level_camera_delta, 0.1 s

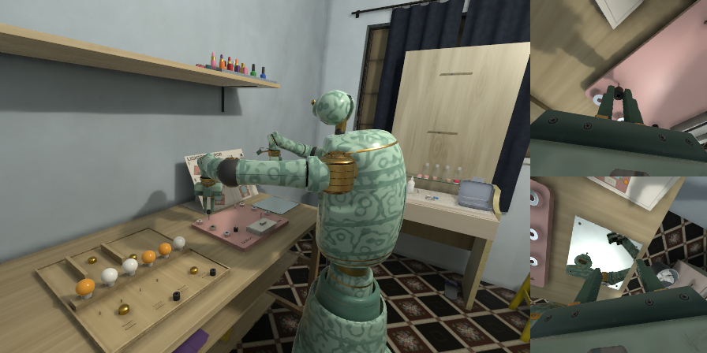R 59 356 1338, 0 100 1, 0 -1 100, 61. L -226 433 1007, 0 100 0, 100 0 6, 17. Base. Camera 500, 1 26 97, 100 -5 0

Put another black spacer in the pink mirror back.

R500500500 L500507500500500500494 B500500500
